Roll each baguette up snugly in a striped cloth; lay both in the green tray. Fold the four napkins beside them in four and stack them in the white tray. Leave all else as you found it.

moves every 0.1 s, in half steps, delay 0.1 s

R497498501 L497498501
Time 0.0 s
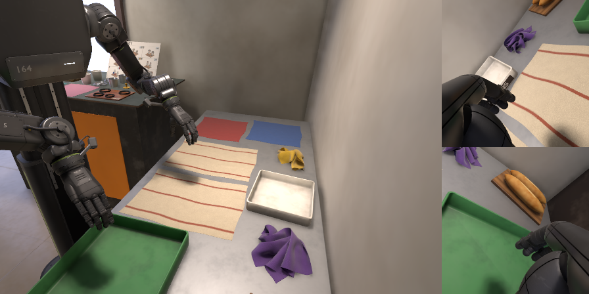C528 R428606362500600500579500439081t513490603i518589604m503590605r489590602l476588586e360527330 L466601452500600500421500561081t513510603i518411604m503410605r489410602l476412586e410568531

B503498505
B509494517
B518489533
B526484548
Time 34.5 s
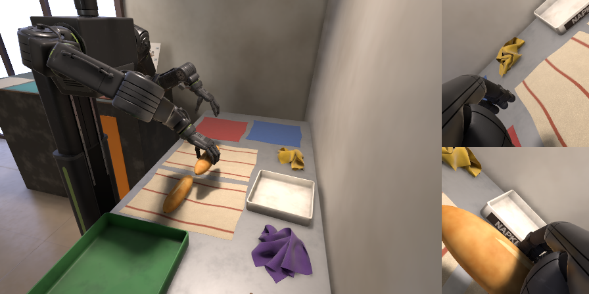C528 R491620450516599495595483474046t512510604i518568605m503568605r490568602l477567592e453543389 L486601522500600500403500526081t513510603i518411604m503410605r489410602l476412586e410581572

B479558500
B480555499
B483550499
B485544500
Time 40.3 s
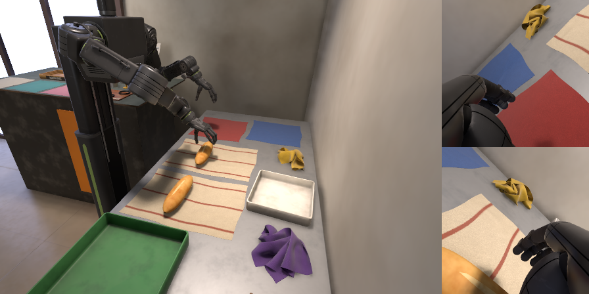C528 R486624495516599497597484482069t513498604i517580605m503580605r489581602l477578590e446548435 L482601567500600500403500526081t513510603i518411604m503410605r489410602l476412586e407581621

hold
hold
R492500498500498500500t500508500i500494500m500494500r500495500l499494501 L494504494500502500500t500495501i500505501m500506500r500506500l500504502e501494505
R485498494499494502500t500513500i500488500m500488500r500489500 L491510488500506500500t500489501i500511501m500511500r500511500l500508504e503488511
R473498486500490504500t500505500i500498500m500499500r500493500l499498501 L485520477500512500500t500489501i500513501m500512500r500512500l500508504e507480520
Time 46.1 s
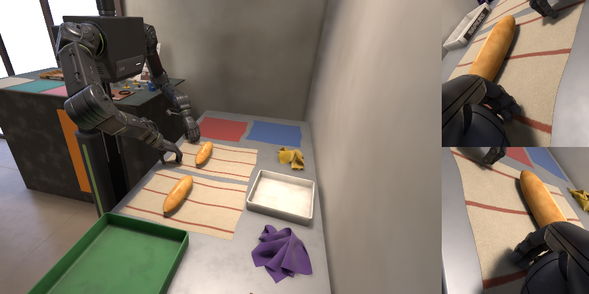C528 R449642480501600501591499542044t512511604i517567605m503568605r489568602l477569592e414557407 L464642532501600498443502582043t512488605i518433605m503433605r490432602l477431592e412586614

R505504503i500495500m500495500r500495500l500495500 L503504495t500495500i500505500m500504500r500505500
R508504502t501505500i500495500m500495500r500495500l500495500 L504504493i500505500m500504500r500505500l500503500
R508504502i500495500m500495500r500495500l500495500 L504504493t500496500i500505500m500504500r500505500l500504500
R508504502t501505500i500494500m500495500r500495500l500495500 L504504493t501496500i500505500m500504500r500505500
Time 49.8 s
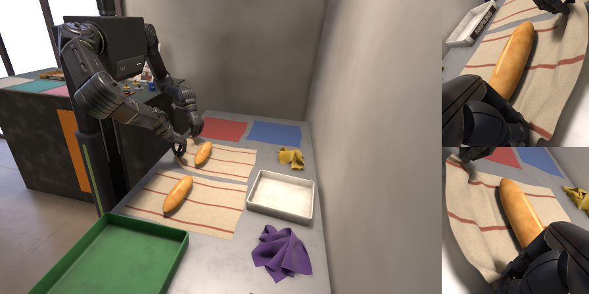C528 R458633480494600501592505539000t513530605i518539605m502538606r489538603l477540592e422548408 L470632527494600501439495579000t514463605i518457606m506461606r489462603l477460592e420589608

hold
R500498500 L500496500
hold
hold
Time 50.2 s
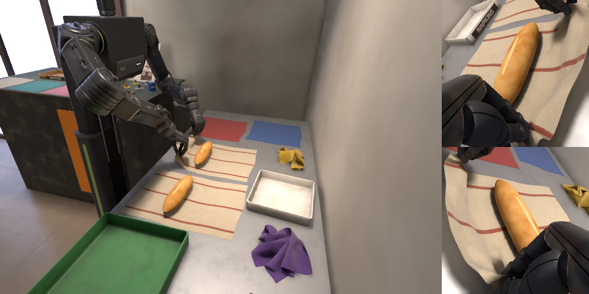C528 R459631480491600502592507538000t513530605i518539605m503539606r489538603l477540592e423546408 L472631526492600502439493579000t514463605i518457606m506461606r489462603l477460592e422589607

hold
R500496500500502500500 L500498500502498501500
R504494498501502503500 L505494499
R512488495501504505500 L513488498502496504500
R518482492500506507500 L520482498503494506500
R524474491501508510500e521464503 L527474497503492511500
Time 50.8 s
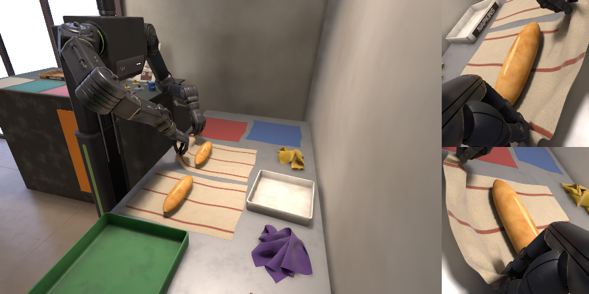C528 R460630480490599503593508537000t513530605i518539605m503539606r489538603l477540592e424545408 L472630526491600503438492578000t514463605i518457606m506461606r489462603l477460592e423589607

R529470487502508513500 L530470497505492512500e549496485
R533470487503510515500 L534468494505492512500e563488488
R536470486503510515500 L536470494506490513500e571480491
R538474487502510517500 L541476494507490516500e574476488
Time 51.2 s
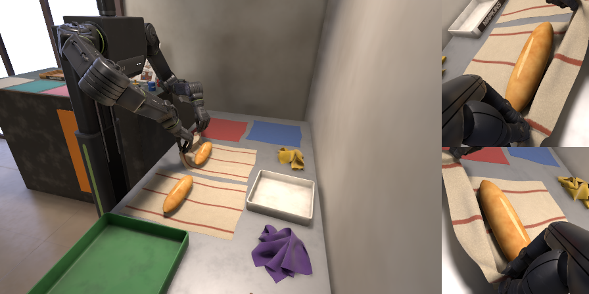C528 R464626478483599504594514532000t513530605i518539605m503538606r489538603l477540592e427539408 L477625525484599504435486575000t514463605i518457606m506461606r489462603l477460592e430589604

R540478487502510517500 L542480492506490517500e575472486
R545484487502510517500e528470519 L546484490506490517500e574472481
R547490488502510520500e524484519 L546488490508490518500e573470478
R547496488502510520500 L547494488508490518500e569470473
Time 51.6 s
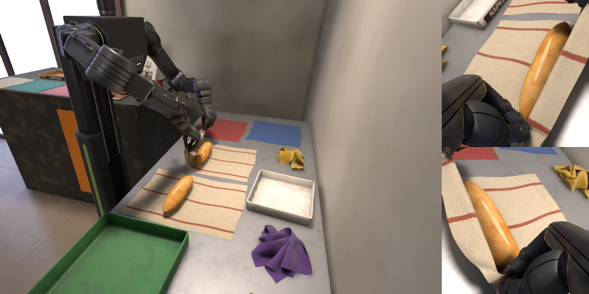C528 R471622475474596507593523527000t513530605i518539605m503538606r489538603l477540592e432532411 L484622524474596507433477570000t514463605i518457606m506461606r489462603l477460592e442585602

R545502487502508520500 L545500487508490518500e566470471
R545506487500508519500 L545506487509490517500e559470470
R544512489500510519500 L544512489509490517500e556470468
R544516489500510519500 L543518490509490517500e553470466
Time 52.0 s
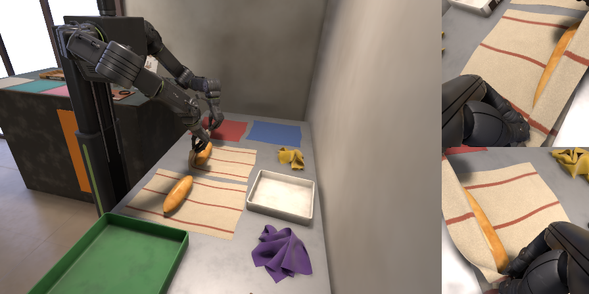C528 R479622473463592509591534523000t513530605i518539605m503538606r489538603l477540592e436530415 L492622522464593510432466565000t514463605i518457606m506461606r489462603l477460592e453580597

R543522490500510519500 L541522489509490517500e550470462
R538526490500510519500 L541524489509492517500e548472458
R536528491500510519500 L538526490510492515500e544472456
R531526490500508516500 L533526492510492515500e537476457
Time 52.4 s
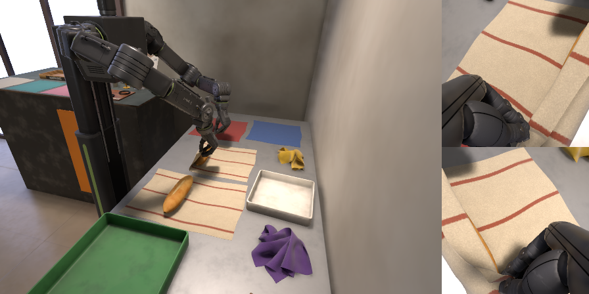C528 R486626472453587512588545518000t513530605i518539605m503538606r489538603l477540592e441533420 L499625520453588512433456559000t513463605i518457606m506461606r489462603l477460592e461575592

R527524493499508513500 L527524493509492512500e531480460
R517518494498506511500 L519518495507494509500e521484468
R511512497500504507500 L514512496504496505500e516486477
hold
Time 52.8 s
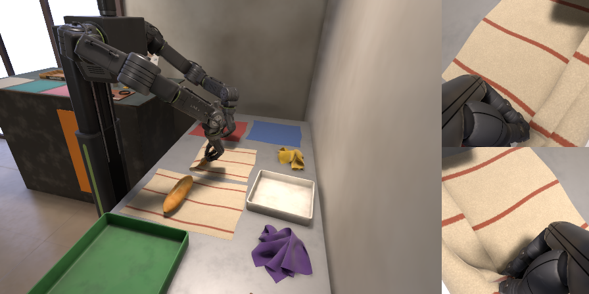C528 R491630470446583514584553514000t513530605i518539605m503538606r489538603l477540592e444538425 L504630519446583515434447554000t513463605i518457606m506461606r489462603l477460592e467571585

hold
R499500502
hold
hold
hold
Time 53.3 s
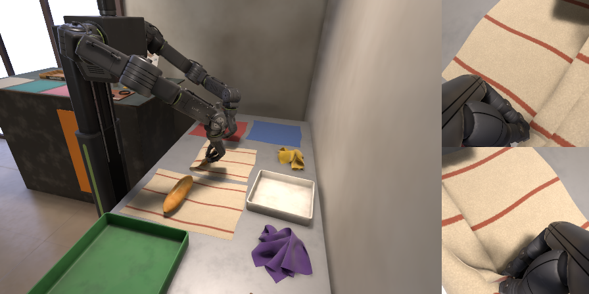C528 R492631470444582515583554513000t513530605i518540605m503538606r489538603l477540592e444540427 L505631519445582515434446553000t513463605i518457606m506461606r489462603l477460592e468570584

R498500499 L498500499
R501504498499500502500 L500504500499500502500e509492493
R504508498501500503500 L503508499501500503500e512488488
R505512499 L505512499501500503500e514488485
R505516499501500505500 L506516497501500505500e512490479
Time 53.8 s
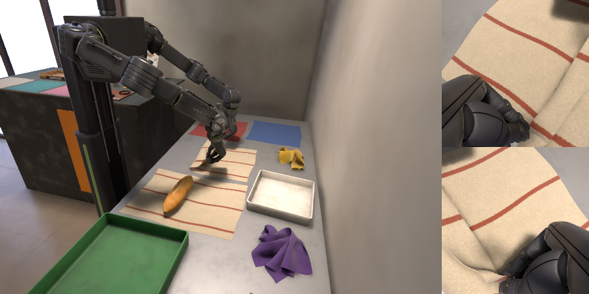C528 R492632470444581515583555513000t513530605i518540605m503538606r489538603l477540592e444541427 L505632519444581515435446553000t513463605i518457606m506461606r489462603l477460592e469569583

R505518499 L505518499e510492478
R503520499501500505500 L504518500501498505500e509492477
R501518498 L502518501e507494481
R498514499 L500514500
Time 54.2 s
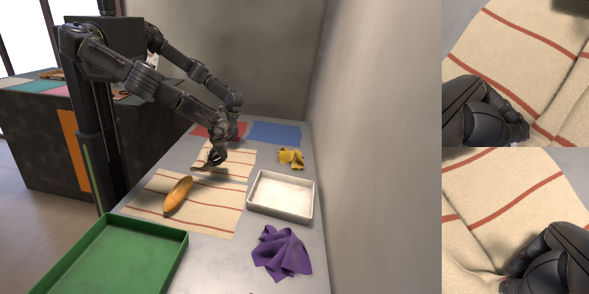C528 R493635470441579516581557514000t513530605i518540605m503538606r489538603l477540592e445544430 L506635518441579515437443552000t513463605i518457606m506461606r489462603l477460592e471568581

R497510501 L498510499
L497504501500500500500
hold
hold
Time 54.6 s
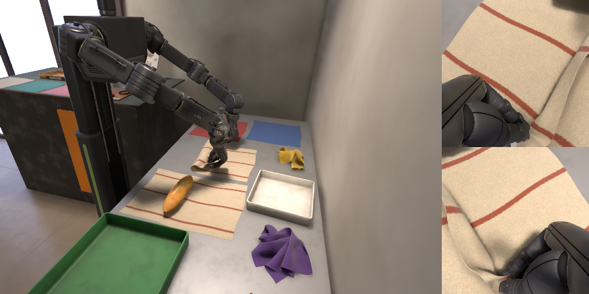C528 R493637470441579516581558514000t513530605i518540605m503538606r489538603l477540592e445546431 L506637518441579515437443552000t513463605i518457606m506461606r489462603l477460592e471567579

R498500499499500502500
hold
R497498501
hold
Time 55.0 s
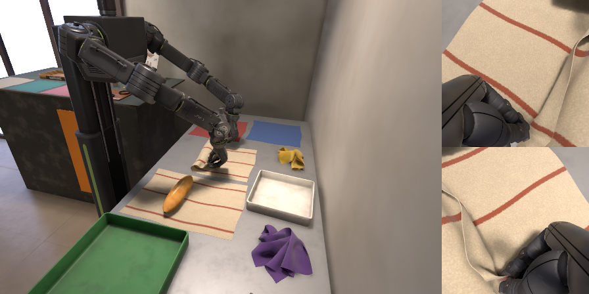C528 R494637469440579516580558514000t513530605i518540605m503538606r489538603l477540592e445546432 L506637518441579515437442552000t513463605i518457606m506461606r489462603l477460592e471568579

Lt502477489r500499500
Rt502516493i499495497m501501498r500506500l498505501 Lt501487494i499507497m497500498r499494500l499495501
Rt500499498i500510501m500514500r499514501l498513501 Lt500505499i500491501m498489500r499485501l498485501
Rt500487500i500520501m500524502r498523501l500523500 Lt500520500i500483500m499478500r500480500l500478500
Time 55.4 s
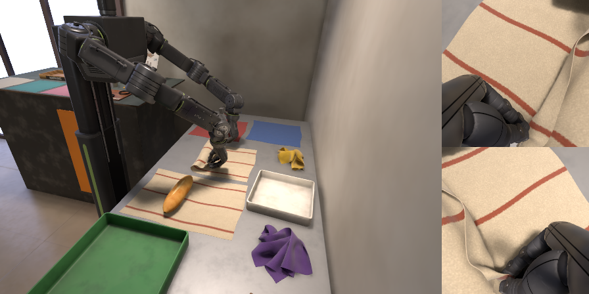C528 R493637470440579515580558514000t513532604i518542605m503540605r489542603l476543593e445546432 L506637518441579515437442552000t512462604i517456606m504460605r489459602l476457593e471568579

Rt500484500i499518500m501518500r500515500l501518500 Lt500521501i500484500m500483501r500486500
Rt500487501i500513500m501511499r502508499l502509499 Lt500515500i500489499m499487500r501492499
Rt500495500r502504499l501504499 Lr501494499l501496499
Rl501502499
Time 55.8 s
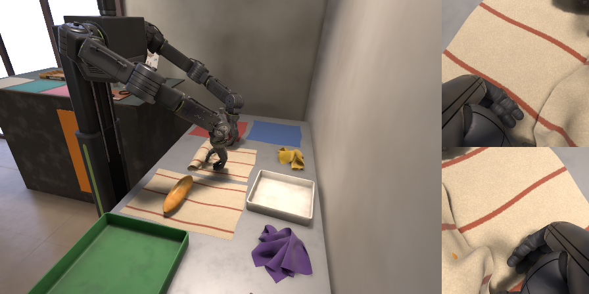C528 R493637470440579515580558514031t513517604i518561606m504561605r489560603l476562592e445546432 L506637518441579515437442552029t513482605i517440606m503440606r489441602l476438592e471568579

Lt500501500
hold
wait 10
R497496498501500498500 L499496502
R498490496 L501490503499502497500
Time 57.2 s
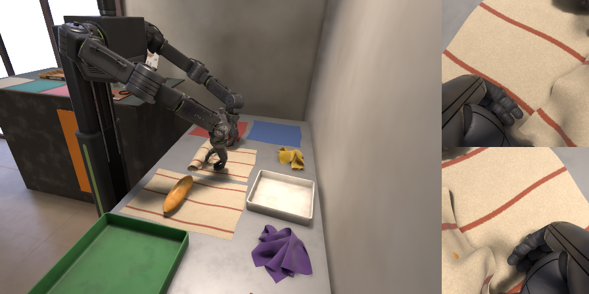C528 R493637470440579515580558514033t513517604i518562606m504562605r490562602l477564592e445546432 L506637518441579515437442552032t513483604i517439605m503438606r490437602l477436592e471568579

R500484493500498496500 L504482505498502496500
R502476489500498493500 L507476509497502494500
R501468487499498490500 L509470512495504492500
R499462486498498487500 L510464515494506490500
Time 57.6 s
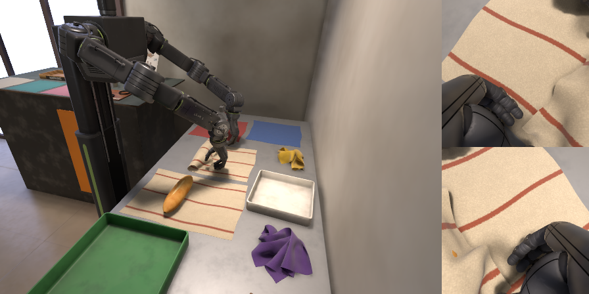C528 R494635469442580515581556515033t513517604i518562606m504562605r490562602l477564592e444544430 L507634519442580515436444553032t513483604i517439605m503438606r490437602l477436592e471567581

R494458490496500484500 L508462518493508489500
R488456497494504483500 L506462522489512487500
R477456507492508479500 L503464527486518485500
R469454517489512475500e486450469 L501464533485522482500
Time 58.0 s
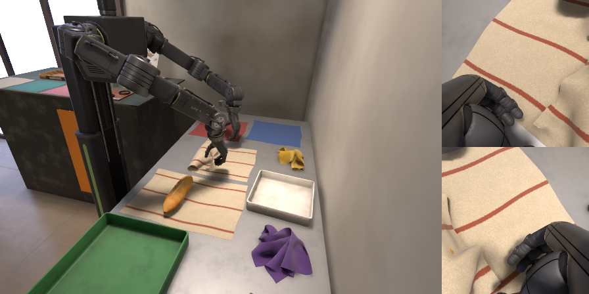C528 R494629467449585513586549513033t513517604i518562606m504562605r490562602l477564592e443538424 L509629522448584514435451558032t513483604i517439605m503438606r490437602l477436592e471565587

R461454523487514471500e483454469 L499464537483526481500
R458452528485516470500 L495466539483528481500
R457452530486518469500 L495468539482528480500
R459454529488518470500 L497468537481528482500
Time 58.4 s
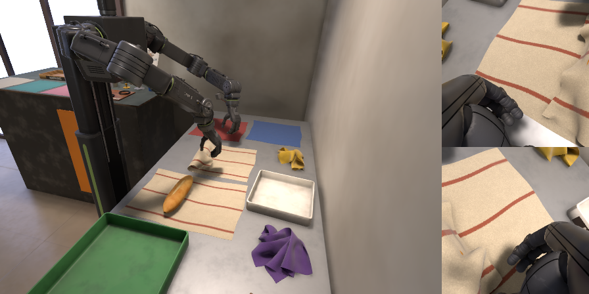C528 R489622470464593510593536503033t513517604i518562606m504562605r490562602l477564592e440529419 L510623527460591513440463571032t513483604i517439605m503438606r490437602l477436592e469563597

R462458529488516472500 L496470535482526483500
R470464524489514475500 L496474530486522485500
R477472519492512482500 L496482523490516489500
R483480513494508487500 L498486515492512493500
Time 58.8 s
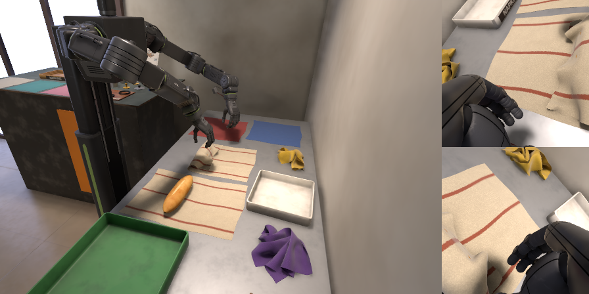C528 R483614474480598505598520492033t513517604i518562606m504562605r490562602l477564592e438528416 L510619533472596508448477583032t513483604i517439605m503438606r490437602l477436592e465561607

L499492509
hold
hold
hold
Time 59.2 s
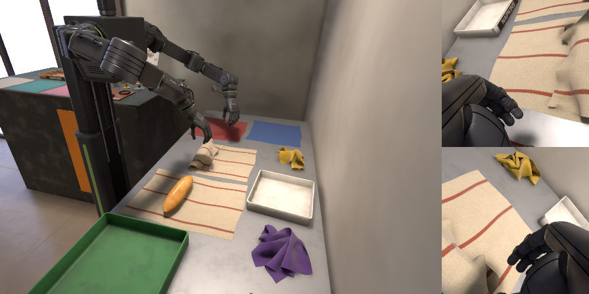C528 R481612476486599503598514488033t513517604i518562606m504562605r490562602l477564592e438528416 L510617535475597507452482586032t513483604i517439605m503438606r490437602l477436592e464560609

hold
hold
hold
R496500500
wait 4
Rt513506500i500508500m500503501
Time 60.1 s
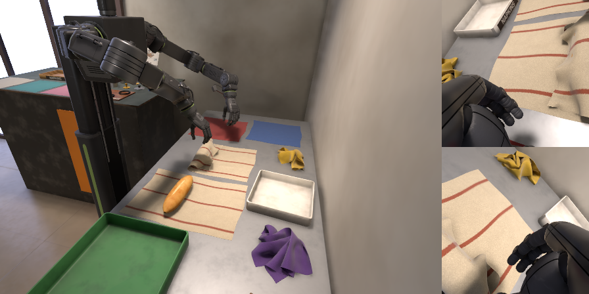C528 R481612476486599503598514488033t513517604i518562606m504562605r490562602l477564592e438528416 L510617535475597507452482586032t513483604i517439605m503438606r490437602l477436592e464560609

Rt533521494i502530496m499517503r499510501l499503500
Rt542539482i503543488m500546496r498527500l496513498
Rt530550468i504544478m500557482r496548487l493524492
Rt501552462i502525485m501543479r496545480l492529485
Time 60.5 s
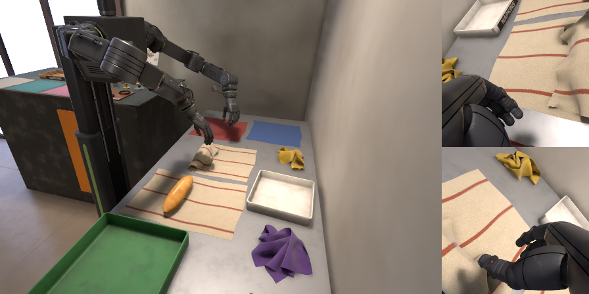C528 R481612476486599503598514488041t554544594i520599599m503596606r488582604l474573591e438528416 L510617535475597507452482586032t513483604i517439605m503438606r490437602l477436592e464560609

Rt490534474i501511491r498525485l494524484
Rt489517487i501506493m500508493r499509493
Rt493505497i501504495r500505495l498507493
Rt513490503i500502498r500502497l500502498
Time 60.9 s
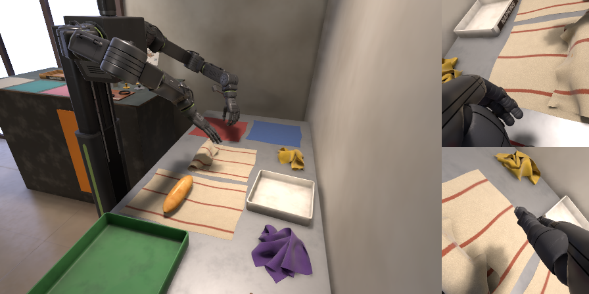C528 R481612476486599503598514488024t550587562i522618584m504629586r485618586l467601574e438528416 L510617535475597507452482586032t513483604i517439605m503438606r490437602l477436592e464560609

Rt519489498m500501498r500501499l500501498
Rt520489496m500502497
Rt519488494m500503496
Rt517486494m500503496l499500500
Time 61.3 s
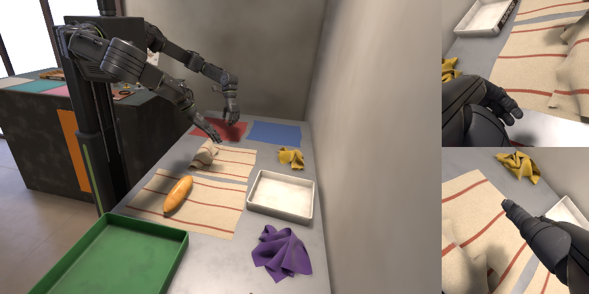C528 R481612476486599503598514488036t568576560i522619583m504629586r485620584l467603571e438528416 L510617535475597507452482586032t513483604i517439605m503438606r490437602l477436592e464560609

Rt516485494m500503496l500500501
Rt515483494
Rt513482493l500501500
Rt511482493
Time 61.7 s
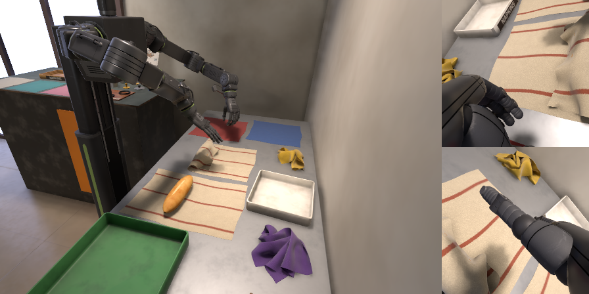C528 R481612476486599503598514488056t588557553i522619583m504631584r485620584l467603572e438528416 L510617535475597507452482586032t513483604i517439605m503438606r490437602l477436592e464560609

Rt509482492
Rt507482492l500501499
Rt506480491m500501499
Rt504479490l500501498
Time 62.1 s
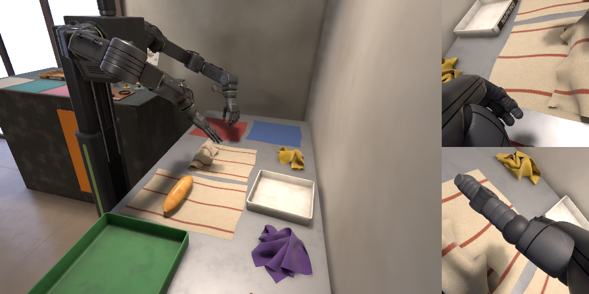C528 R481612476486599503598514488078t600534543i522619583m504631583r485620584l467604571e438528416 L510617535475597507452482586032t513483604i517439605m503438606r490437602l477436592e464560609

Rt503478489
Rt501479489l499501498
R496502502499500497500t500484491
R493506508499502495500t499490495m500500501
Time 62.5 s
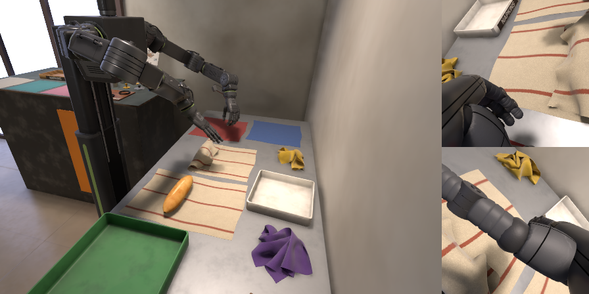C528 R481612476486599503598514488081t604508530i522619583m504632582r485620584l467603571e438528416 L510617535475597507452482586032t513483604i517439605m503438606r490437602l477436592e464560609

R486514515497504489500e509518512
R479522527497506482500m500499501e514530520
R470532538494506475500m500498503e518550532
R463542550493508468500
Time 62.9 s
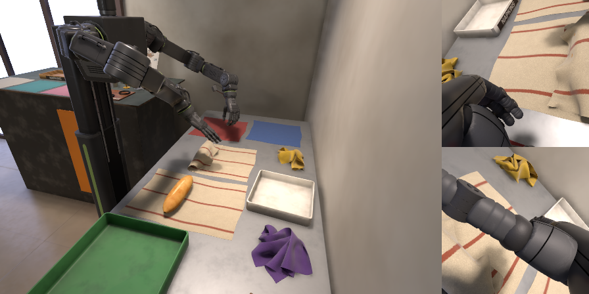C528 R479615479493600502599507486081t603502527i522619583m504631583r485620584l466604571e439531417 L510617535475597507452482586032t513483604i517439605m503438606r490437602l477436592e464560609

R464544553493508465500l500502497
R462542557495508469500m500501499e547542586
R462540557497506473500m500502497e595458658
R475528539495504476500e603414688
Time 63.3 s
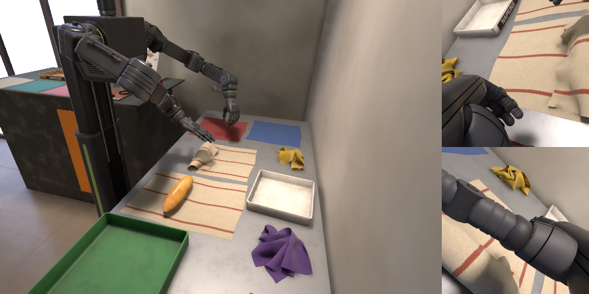C528 R474622487511599498598489481081t603501527i522619583m504630585r485620584l466604571e443542426 L510617535475597507452481586032t513483604i517439605m503438606r490437602l477436592e464560609

R492514514496504484500e568428645
Rm500503496e528462575
R500500493m500503496
hold
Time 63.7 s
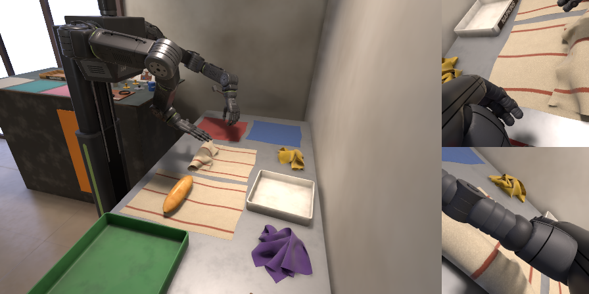C528 R473625491520598496596480479081t603501527i522619583m504630584r485620584l466604571e456531449 L510617536475597506452482586032t513483604i517439605m503438606r490437602l477436592e464560609

hold
Rm500501499
hold
hold
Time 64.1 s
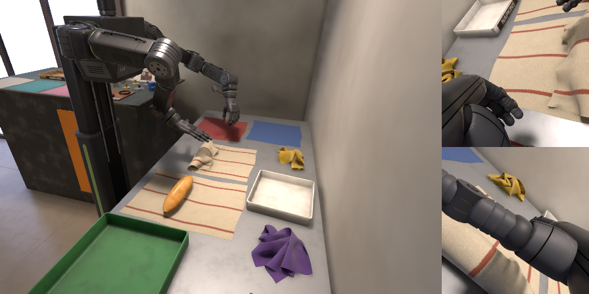C528 R472625491520598496596480479081t603501527i522619583m504631583r485620584l466604570e456531450 L510617535475597507452482586032t513483604i517439605m503438606r490437602l477436592e464560609

R496498495 L496498495 B500502500
R496498491 L496498491 B499504500
R496498486 L495498485 B499505500
R496498484e493504480 L494498483 B499507501
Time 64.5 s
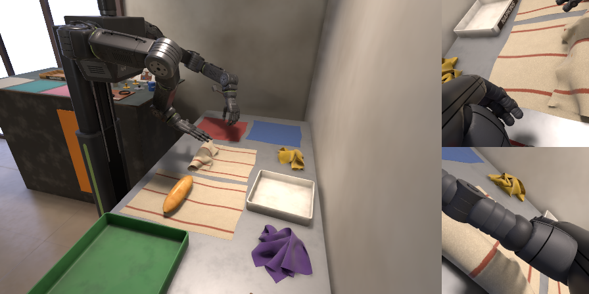C528 R472625491519598496596480479081t603501527i522619583m504632582r485620584l466605570e456531451 L510617536475597507452481586032t513483604i517439605m503438606r490437602l477436592e464560610

R494500478e490506469 L494498478 B499509501
R495500476e488510465 L495498476 B499510500
R494500475e488506465 L495498476 B499509500
R494500475e489504468 L494498475 B499508501
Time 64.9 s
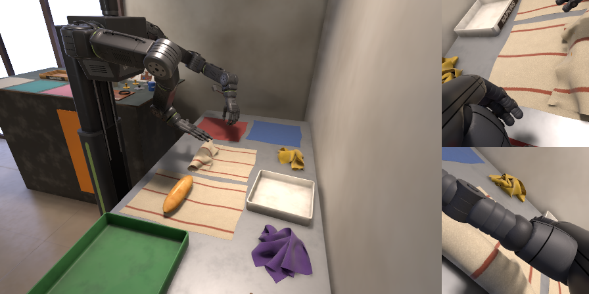C528 R472625492519598496596480480081t603501527i522619583m504632582r485620584l466605570e455531450 L510617536475596507452482586032t513483604i517439605m503438606r490437602l477436592e465561611

R493498477e490502473 L494498475 B499507501
R495498481e492502479 L495498481 B500506500
Re495500485 L495498488 B500504500
hold
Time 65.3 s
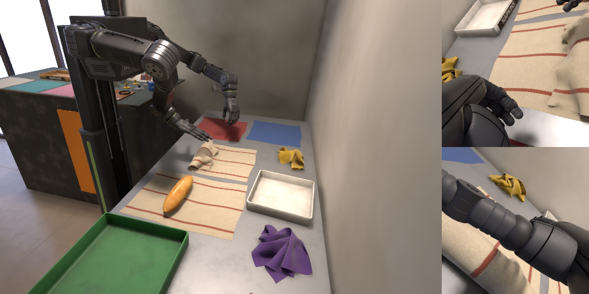C528 R472625491519598496596480480081t603501527i522619583m504632582r485620584l466605569e454532449 L510617536475597507452482586032t513483604i517439605m503438606r490437602l477436592e467562612

R498500496
hold
hold
hold
